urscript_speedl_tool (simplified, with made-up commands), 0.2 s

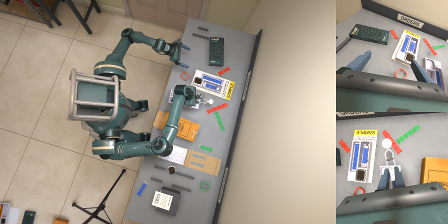R 178 1105 277, 51 86 -3, -5 0 -100, 15. L 125 1100 553, 82 57 -8, -10 0 -100, 110. Base. Camera 1243, 0 98 18, 100 0 0

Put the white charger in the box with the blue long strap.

right: speedl(in_tool([0.000, -0.005, 0.001, 0.00, 0.00, 0.00]), a=5)
right: rq_move(232)
left: speedl(in_tool([0.000, 0.000, 0.000, 0.00, 0.00, 0.00]), a=5)
left: rq_move(0)
set_base([-0.038, 0.043, -0.05])
